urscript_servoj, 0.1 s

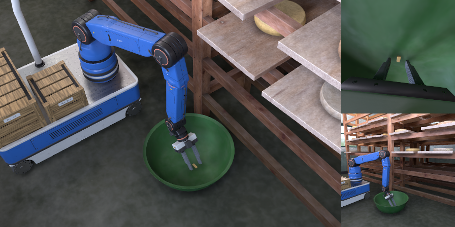R joints 74 71 113 11 -40 1, 431 -768 24, 3 -58 -81, 100 7 -1, 52. Camera -231 -1722 1859, 32 56 -77, 83 -55 -6
servoj([1.2960, 1.2467, 1.9803, 0.1956, -0.7065, 0.0161])
rq_move(152)

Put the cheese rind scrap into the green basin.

servoj([1.2955, 1.2307, 1.9955, 0.1974, -0.7045, 0.0145])
rq_move(72)
